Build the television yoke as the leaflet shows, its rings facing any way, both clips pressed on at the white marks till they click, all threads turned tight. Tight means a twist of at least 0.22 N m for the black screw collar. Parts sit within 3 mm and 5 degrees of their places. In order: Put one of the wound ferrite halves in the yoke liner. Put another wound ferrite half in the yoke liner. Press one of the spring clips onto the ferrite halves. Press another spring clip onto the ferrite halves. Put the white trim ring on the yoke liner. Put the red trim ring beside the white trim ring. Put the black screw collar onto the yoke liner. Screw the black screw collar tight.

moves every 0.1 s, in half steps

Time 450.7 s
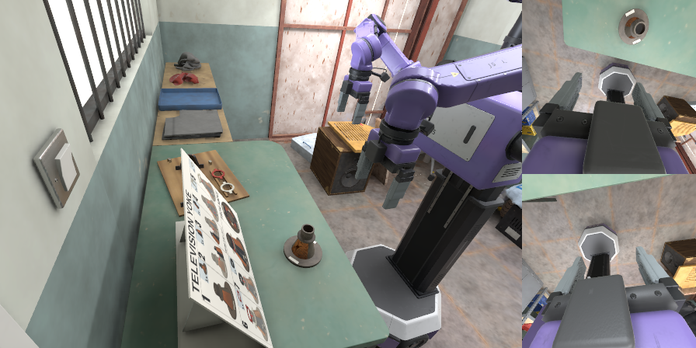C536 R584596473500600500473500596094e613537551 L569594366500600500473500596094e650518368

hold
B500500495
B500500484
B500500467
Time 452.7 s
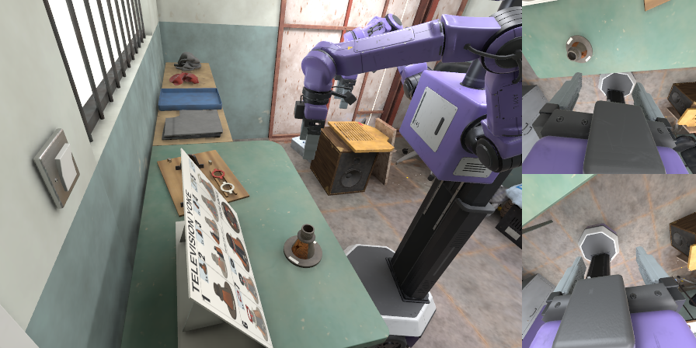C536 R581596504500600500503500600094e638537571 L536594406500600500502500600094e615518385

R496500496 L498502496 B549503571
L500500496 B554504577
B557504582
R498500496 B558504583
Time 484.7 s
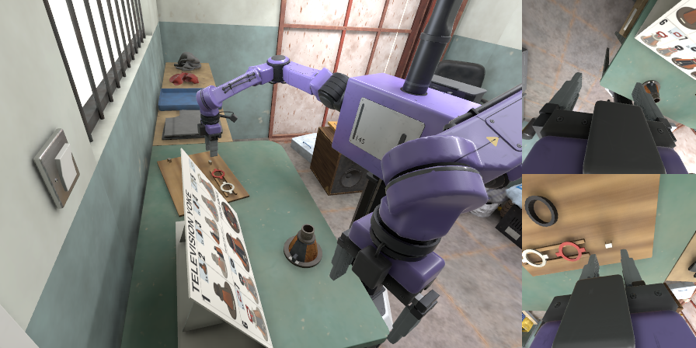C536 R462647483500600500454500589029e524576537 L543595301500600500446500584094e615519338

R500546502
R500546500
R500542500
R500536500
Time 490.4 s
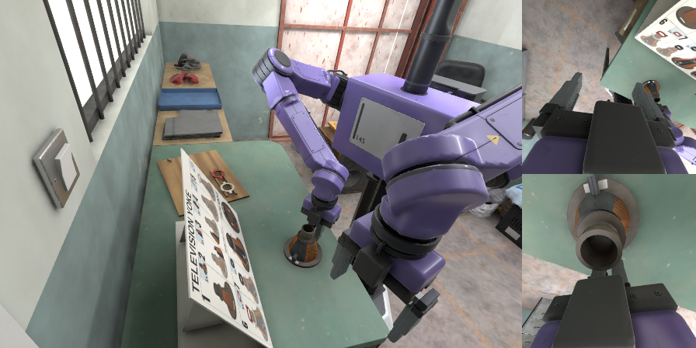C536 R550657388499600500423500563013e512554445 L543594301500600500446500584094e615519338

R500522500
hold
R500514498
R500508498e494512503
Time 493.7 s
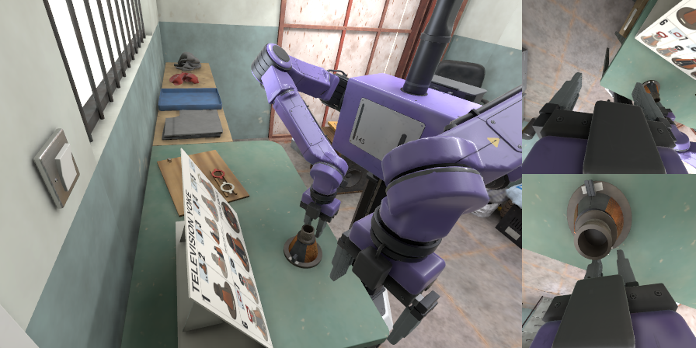C536 R548651389500600500423500563029e511551450 L543595301500600500446500584094e615519338

R398452576e461480627
R378470590e459496645
R370484598e465510653
R367492599e477516650
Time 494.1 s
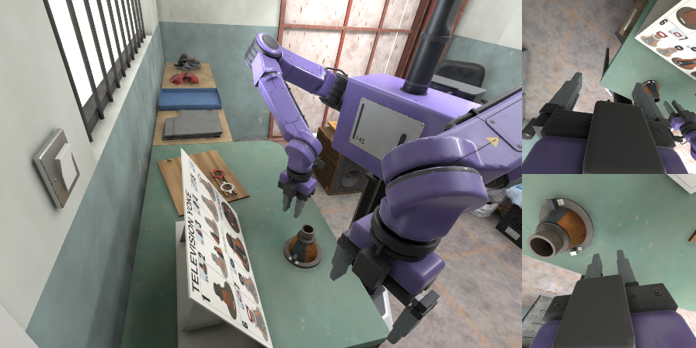C536 R531644402500600500423500563029e505549471 L543595301500600500446500584094e615519338

R365496601e487524645
R365496601
R365496601
R365496601e516530622
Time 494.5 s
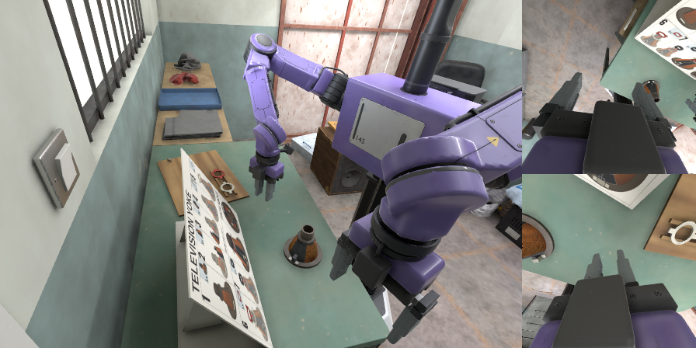C536 R509643417500600500423500563029e503553493 L543595301500600500446500584094e615519338

R365498603e519538610
R363498603e522540599
R363498603e524538585
R363498603
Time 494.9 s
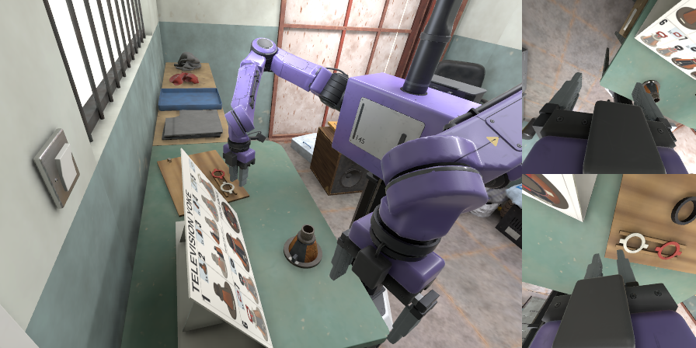C536 R488643433500600500423500563029e507559510 L543595301500600500446500584094e615519338

R363496601500498500500
R365496601
R363496603
R365496603e503518512
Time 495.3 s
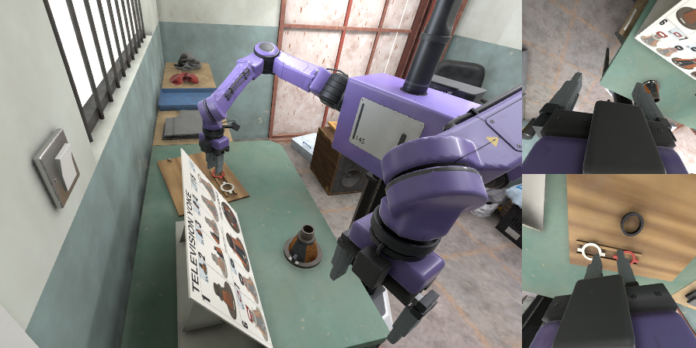C536 R467642449501600499422501563029e510563517 L543595301500600500446500584094e615519338

R363496603e496516500
R363496601e489516487
R363496601e483510472
R363498601e472514455
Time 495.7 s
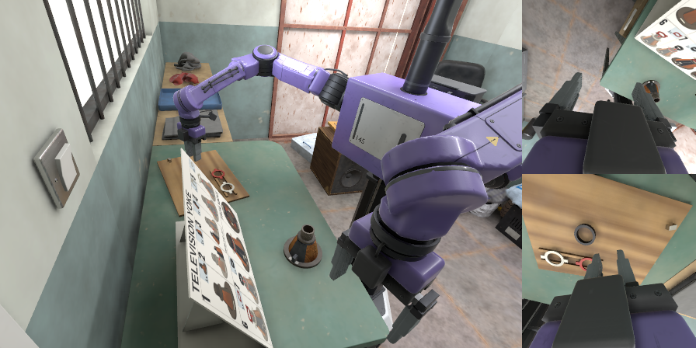C536 R448641463501600499422501563029e508565516 L543595301500600500446500584094e615519338

R365500599e470520443
R376506590
R394512578
R424522555
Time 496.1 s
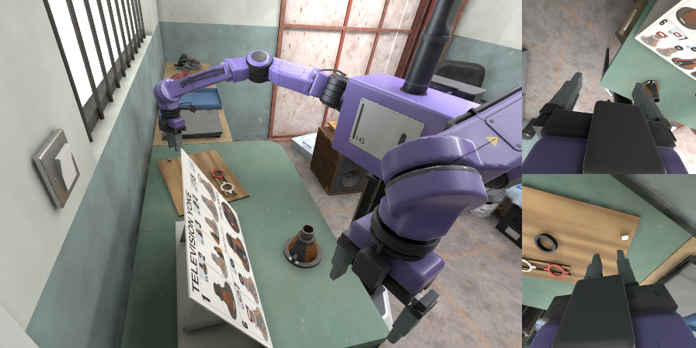C536 R426642479501600499422502563029e503569506 L543595301500600500446500584094e616519338

R454526534
R479522514
hold
R498506502502500502500
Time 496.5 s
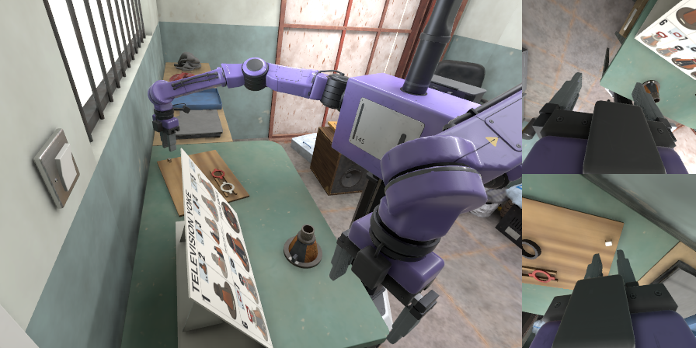C536 R420645484501600499422501563029e501573500 L543595301500600500446500584094e615519338

hold
hold
hold
hold
R500510500
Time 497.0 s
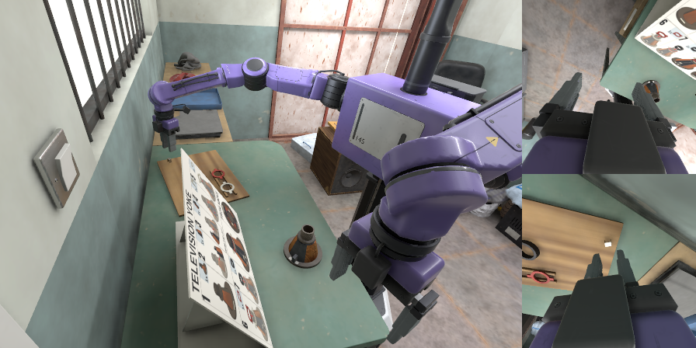C536 R420646484500600500422500563029e501573500 L543595301500600500446500584094e615519338

R500524500500502500500
R498538500
R498546500500504500500
R498546500
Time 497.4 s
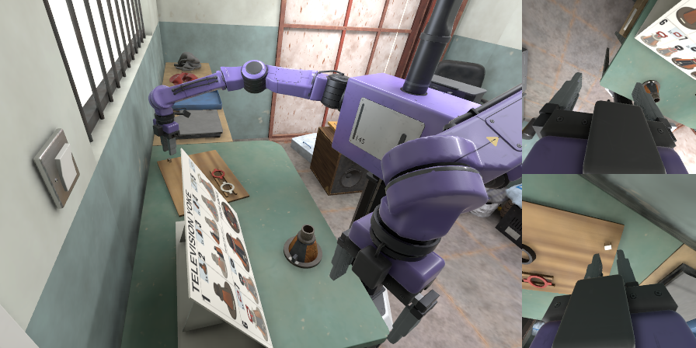C536 R420649484500600500422500563029e500575498 L543595301500600500446500584094e615519338

R500542500
R500536500
R500530498
R500520500
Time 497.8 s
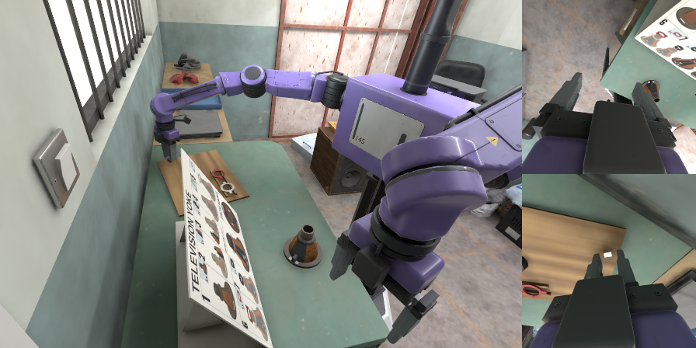C536 R420657484500600500423500564029e500579496 L543595301500600500446500584094e615519338

hold
hold
hold
hold
R500500500500500500470
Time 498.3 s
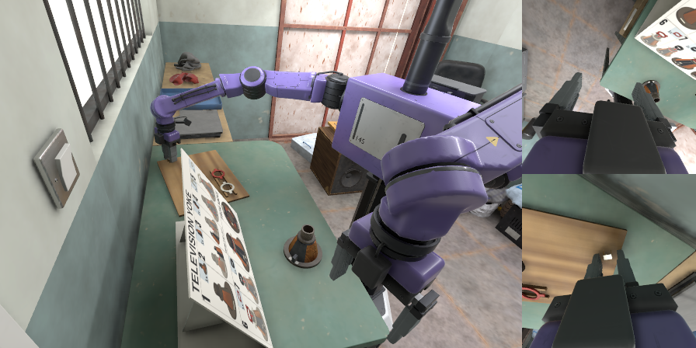C536 R420658484500600500423500564029e500579496 L543595301500600500446500584094e615519338

hold
hold
hold
hold
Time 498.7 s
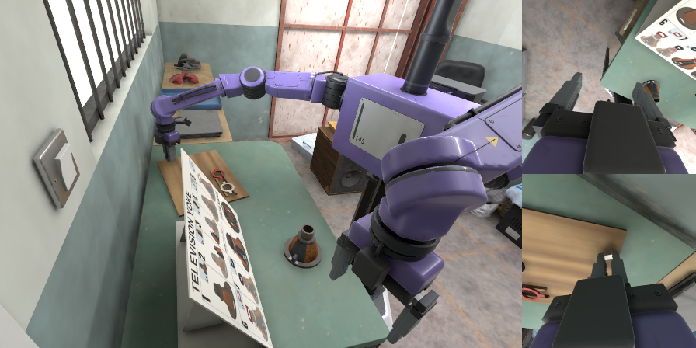C536 R420658484500600500423500564013e500579496 L543595301500600500446500584094e615519338

hold
R502484500
R507468495500496500500
R528456477500480500500
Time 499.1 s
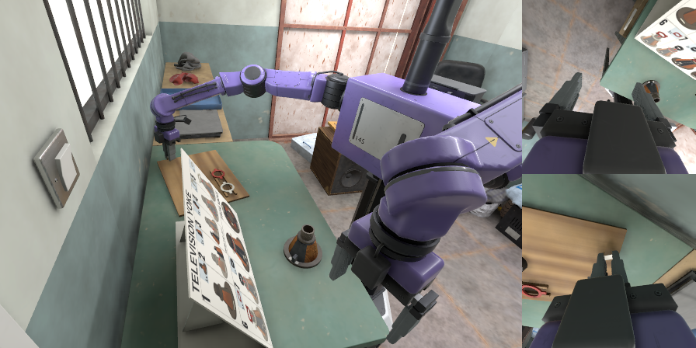C536 R420656484500600500423500564013e500578497 L543595301500600500446500584094e615519338

R559456454500460500500e521448570
R592464427500436500500e532450586
R616472409500420500500e532466582
R627480396500410498500
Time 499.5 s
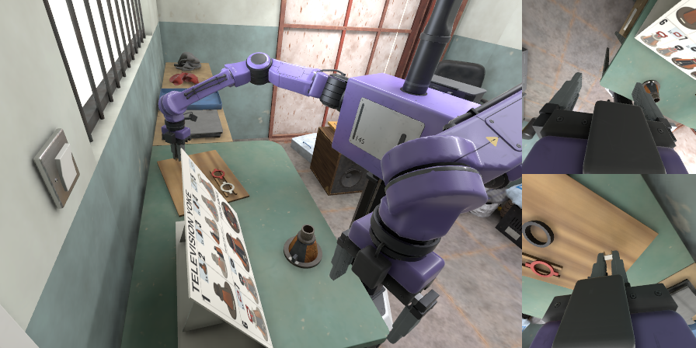C536 R431650474499600500408499540013e504570509 L543595301500600500446500584094e615520338

R631484393500406498500
R634486391500406498500
R635486393500404498500
R635486393500406498500e504492504
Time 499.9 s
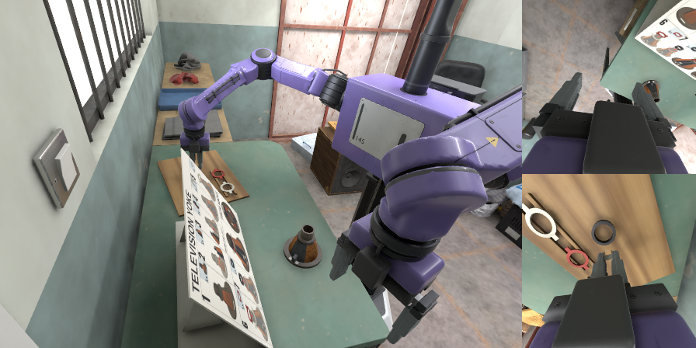C536 R454648455499600500401499484013e507567515 L543595301500600500446500584094e615520338

R634486391500404498500e497492492
R630488388500404498500e488492475
R628488386500404498500e482490460
R624488382500404498500
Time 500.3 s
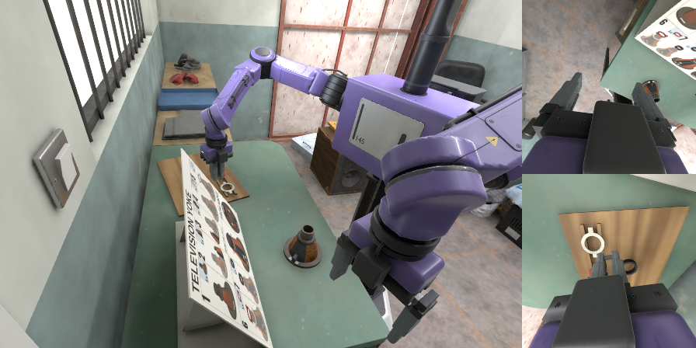C536 R475645438499600501422500437013e506566512 L543595301500600500446500584094e615520338

R623488380500404498500
R619488375498404498500
R615488373498406498500e474484401
R612488368498406498500e477490387
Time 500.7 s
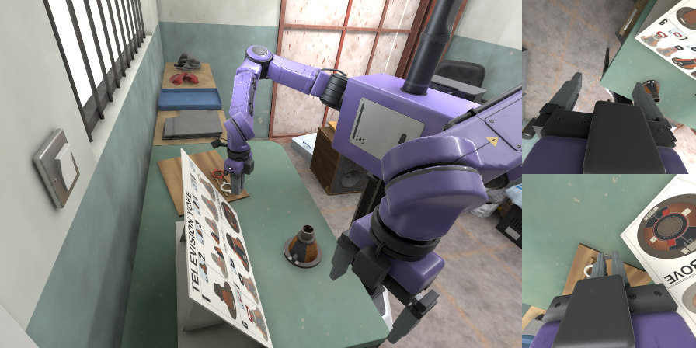C536 R493643418500600500464500407013e502563499 L543595301500600500446500584094e615519338

R608488366500406498500e480500375
R606488364500406500500e489500368
R604486364498406500500e498506363
R604488362498404500500e508512362
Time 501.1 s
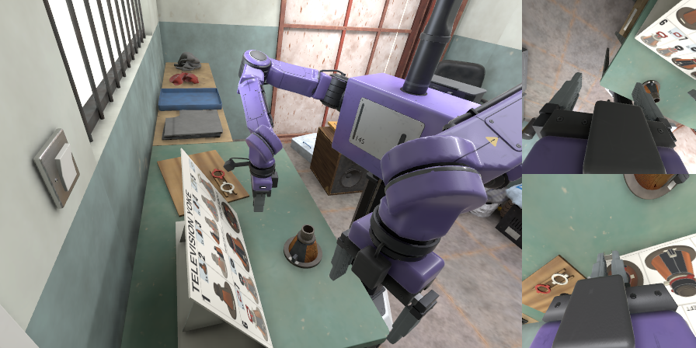C536 R509641397499600501515501401013e500562479 L543595301500600500446500584094e615519338

R604488362498406498500e518516361
R604492362498406498500e528526358
R602502367498408498500e538534363
R588524386498422500500e538546385
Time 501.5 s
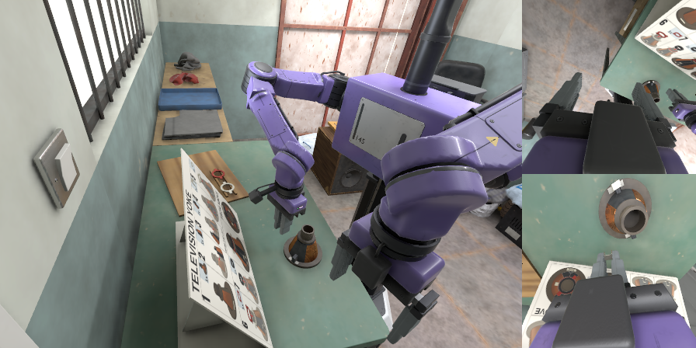C536 R525641376500600501562501421013e503565456 L543595301500600500446500584094e615519338

R569548410498438500500
R542558444498462500500
R519554472
R505536490
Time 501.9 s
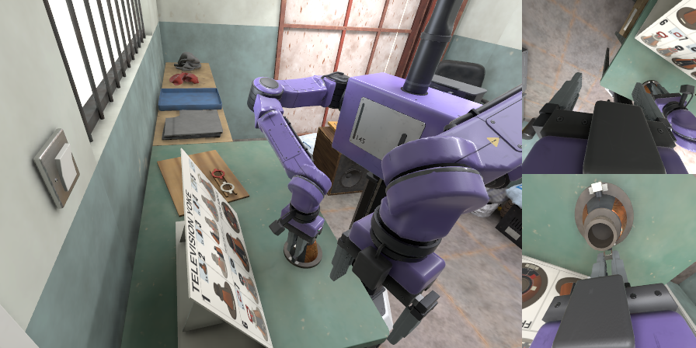C536 R532648367500600501577501436013e508572444 L543595301500600500446500584094e615519338

R500520498
hold
hold
hold
hold
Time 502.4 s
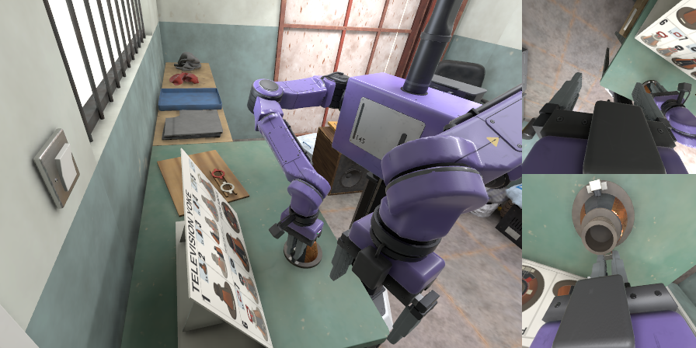C536 R532650366500600500577500437013e508574444 L543595301500600500446500584094e615519338

hold
R498510500500502500500
R498520500500506500500
R498526500
R498528500
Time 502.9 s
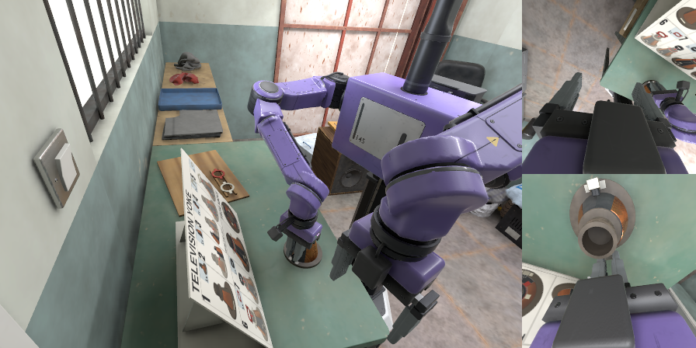C536 R532653366500600500576500435013e508575443 L543595301500600500446500584094e615519338

R498526500
R500526502
R500524502
R500522500
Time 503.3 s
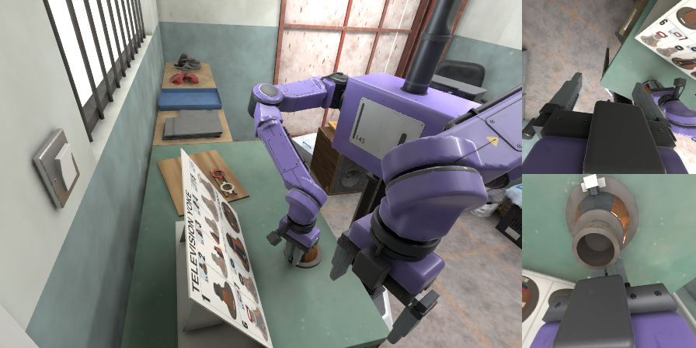C536 R532657366500600500576500435013e509577443 L543595301500600500446500584094e615519338

R500518500e500514502
R500522500e500518502
hold
hold
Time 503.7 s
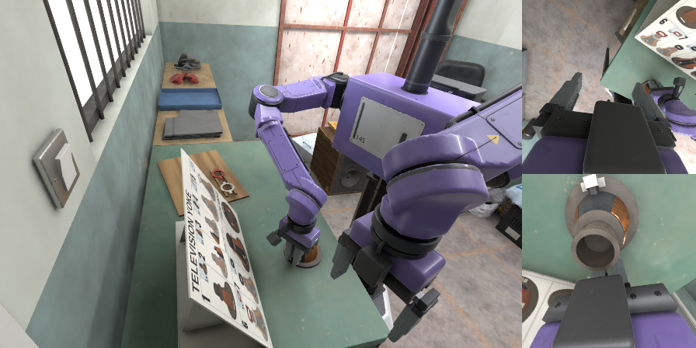C536 R532657366500600500576500435013e509578443 L543594301500600500446500584094e615519338

R498516500
R498512500
R498506500
R498500500
R498496500
R500494500
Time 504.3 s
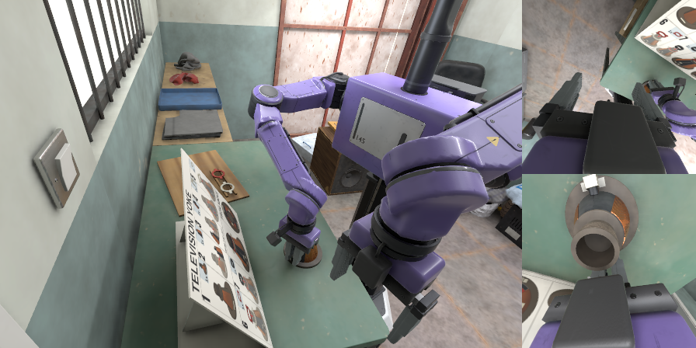C536 R532657366500600500576500435013e509578443 L543595301500600500446500584094e615519338

hold
R500494500
hold
hold
hold
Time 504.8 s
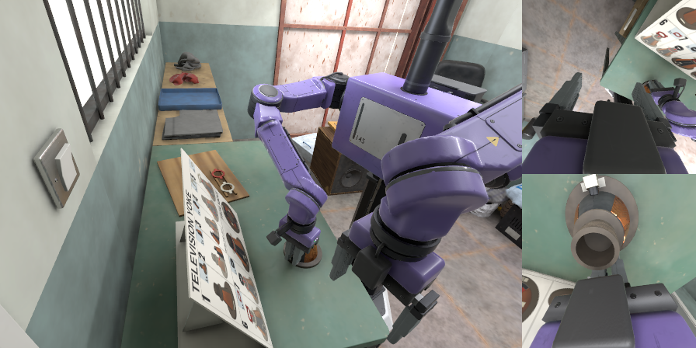C536 R532657366500600500576500435013e509577443 L543595301500600500446500584094e615519338

hold
hold
R500500502
R502506502
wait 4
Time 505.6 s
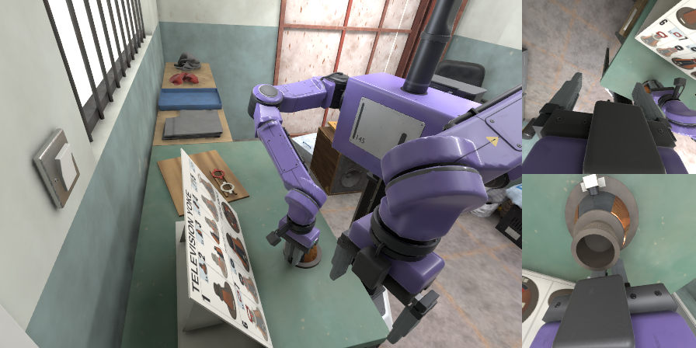C536 R532657366500600500575500434013e509577443 L543595301500600500446500584094e615519338

hold
R502504500500500500516
hold
hold
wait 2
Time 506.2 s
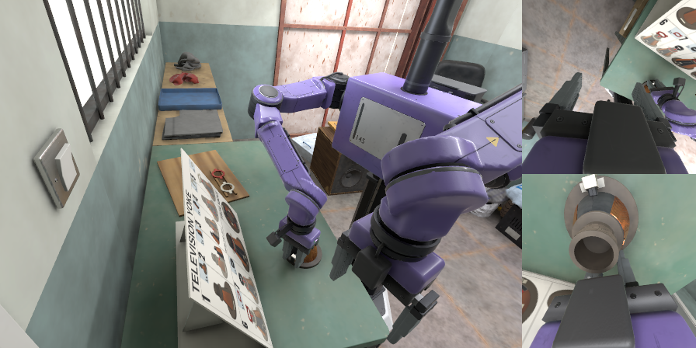C536 R532658366500600500575500434029e509578443 L543595301500600500446500584094e615519338

hold
R500484502500500500534
R498466502500502500500
R493434509500506500500e490466519
R486412521500516500500
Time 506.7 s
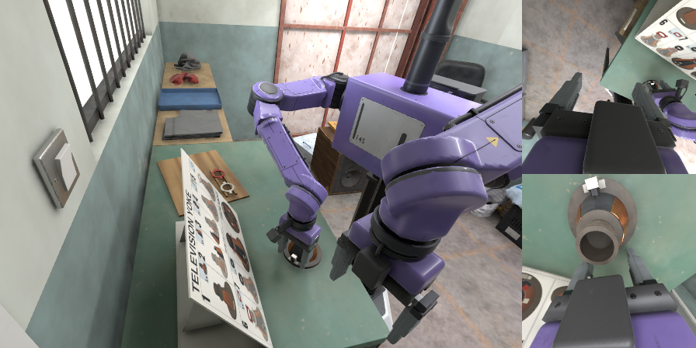C536 R532654367500600500575500434063e508575444 L543595301500600500446500584094e615519338

R465408553500538500500
R441420587500564500500
R422448617500584500500e462440623
R412474632500596498500e466454635
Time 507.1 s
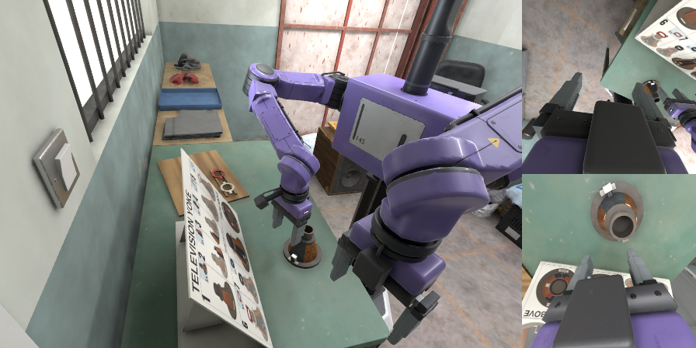C536 R524640377499600499554500416063e504565456 L543595301500600500446500584094e615520338

R408492640502602498500e474470642
R405500641502604498500e484478643
R405502641502604498500e496482644
R405502641502604498500e506488641
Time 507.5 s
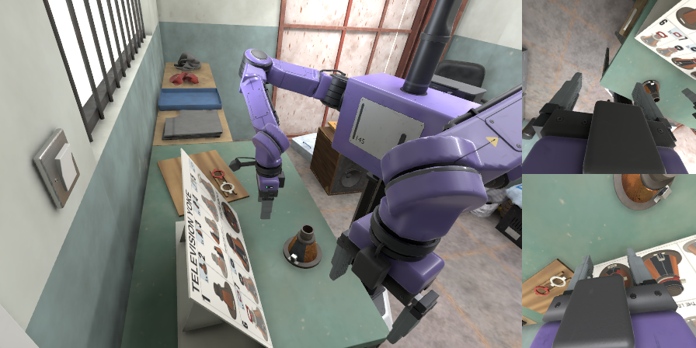C536 R510639399500600499502499400063e500560479 L543595301500600500446500584094e615519338

R405504641502604500500e514498638
R405504641502604500500
R405504641502604500500
R408506640502602498500
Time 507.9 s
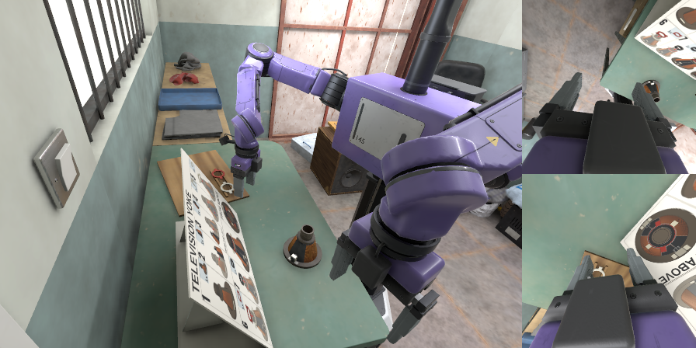C536 R495640421500600499448499415063e503560501 L543595301500600500446500584094e615519338

R417512628502594498500
R429520611502582498500e532530582
R450528579502558500500e521526550
R469532549502536500500e511520527
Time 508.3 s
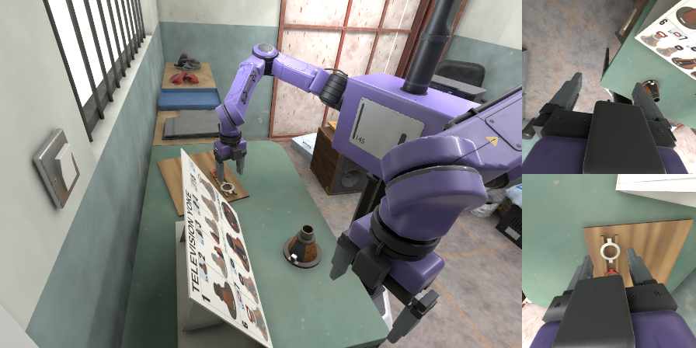C536 R483642439500600499415500447063e508564516 L543595301500600500446500584094e615519338

R486526523e503510508
hold
hold
hold
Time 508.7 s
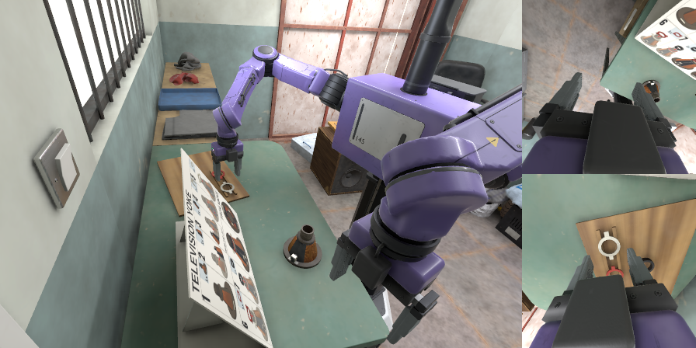C536 R481645442500600500411500453063e509565517 L543595301500600500446500584094e615519338

hold
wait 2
R500512500
R500524502
R498540502
